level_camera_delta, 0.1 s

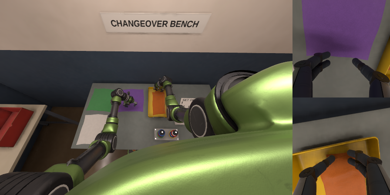R 141 919 577, 14 98 16, 98 -12 -13, 30, tips 0 -24 146, 12 23 147, -12 23 146. L -149 870 372, 0 100 0, 100 0 1, 54, tips 0 36 146, 12 -35 147, -12 -34 146. Base. Head -22 62. Camera 957, 0 88 47, 100 0 0

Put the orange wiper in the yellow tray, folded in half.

R499503502502501503506t500497500i500503500m500503500 L500500500500500500501t500500500i500500500m500500500 B500500500
